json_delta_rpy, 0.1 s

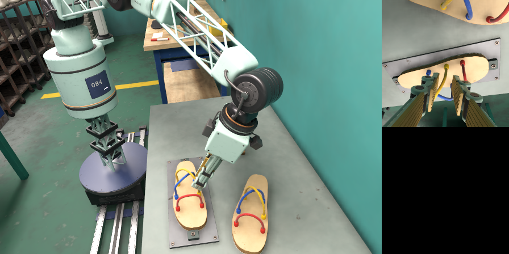R 954 -226 893, -40 -15 -90, 37 -93 0, 30. Base. Camera 1294 -630 1465, -54 61 -59, 79 61 -9

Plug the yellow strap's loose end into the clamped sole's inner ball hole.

{"arm": {"position": {"x": 1.3, "y": -0.2, "z": 20.5}, "rotation": {"roll": 0.6, "pitch": -1.8, "yaw": 0.0}}}
